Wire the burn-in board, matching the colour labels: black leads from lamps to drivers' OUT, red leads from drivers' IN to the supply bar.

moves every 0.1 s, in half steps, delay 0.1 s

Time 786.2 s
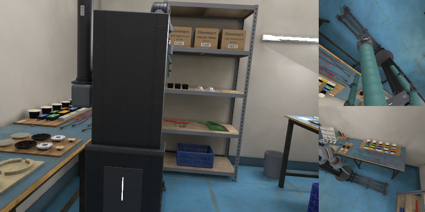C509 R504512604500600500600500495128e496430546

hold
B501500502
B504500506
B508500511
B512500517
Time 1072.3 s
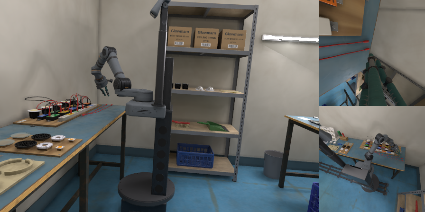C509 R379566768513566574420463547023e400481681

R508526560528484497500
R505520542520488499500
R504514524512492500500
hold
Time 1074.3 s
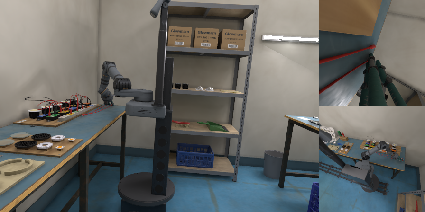C509 R386589781506550586415457531022e399503691

R500506500498500500478
hold
R500502500500500500500
hold
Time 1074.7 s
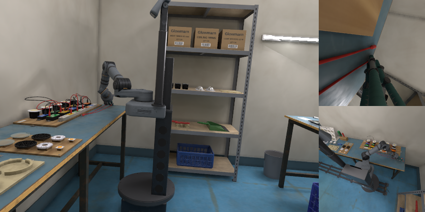C509 R386590781506550586415457531014e399503691

hold
hold
R512490498500508500500
R524480496500514500500
R526490498500514500500
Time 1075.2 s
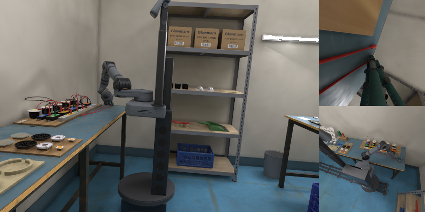C509 R388588781510550586417457534014e399501691

R520510499500510500500
R510512500500506500500
hold
hold
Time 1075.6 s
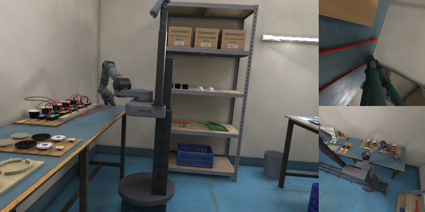C509 R391589780515550585419457540014e398502691

R500500500500500500510
hold
hold
hold
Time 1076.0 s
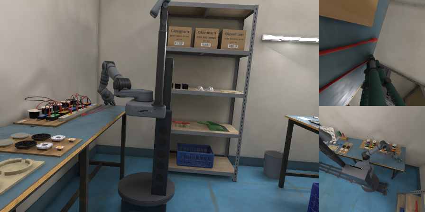C509 R391589780515550585419457540020e398502691

hold
R499500496
R499498492
R499502494
